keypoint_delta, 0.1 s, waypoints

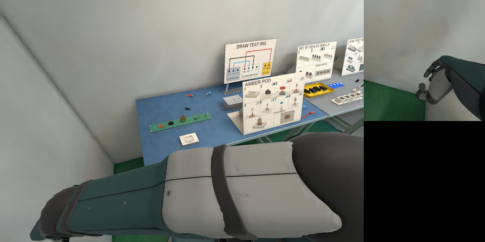R -304 485 43, 0 100 0, -100 0 3, 11, tips 17 29 107, 18 65 108, 6 44 74. Base. Head -1 46. Camera 643, 0 72 69, 100 0 0

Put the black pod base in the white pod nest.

R500500500504500499496500500t500500499i500500500m500500500 B500500415
